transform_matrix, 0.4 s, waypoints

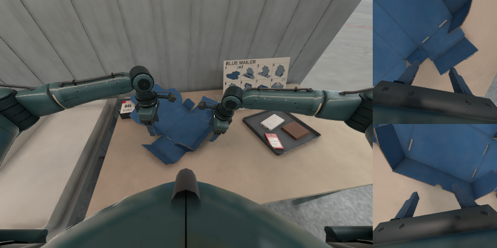R 476 -116 99, 16 16 -97, 99 -8 15, 80. L 459 132 152, 1 0 -100, -100 3 -1, 70. Base. Head 0 47. Camera 109 0 538, 68 0 -73, 0 -100 0
right matrix: 0.051 0.986 0.157 0.476 0.983 -0.077 0.165 -0.116 0.174 0.146 -0.974 0.099; gripper: 0.080
left matrix: -0.034 -0.999 0.010 0.459 -0.999 0.034 0.003 0.132 -0.004 -0.010 -1.000 0.152; gripper: 0.070
base: 0.000 0.000 0.000
head: -0.002 0.819

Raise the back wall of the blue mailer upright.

right matrix: -0.558 0.830 0.028 0.494 0.829 0.555 0.069 -0.106 0.042 0.062 -0.997 0.097
left matrix: -0.034 -0.999 0.010 0.459 -0.999 0.034 0.003 0.132 -0.003 -0.010 -1.000 0.155
